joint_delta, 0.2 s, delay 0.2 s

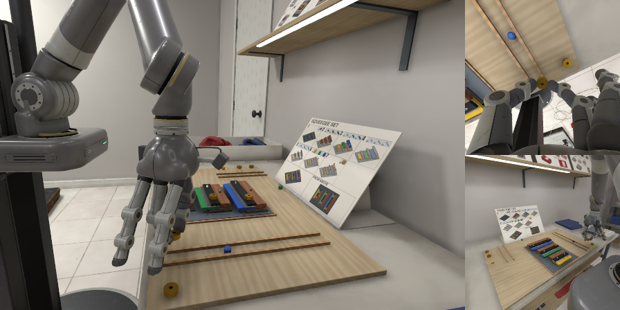R joints 9 32 -41 114 16 50 35, 416 -339 96, 0 -2 -100, -44 -90 2, 19, tips 0 -23 176, 30 105 171, 0 20 178, -30 106 171. Torso joints 734. Base. Camera 449 -776 341, 16 96 -23, 99 -16 4

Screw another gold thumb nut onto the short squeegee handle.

R544444598543426454217485t500504499i500501500m500493498r500500500 B500500500
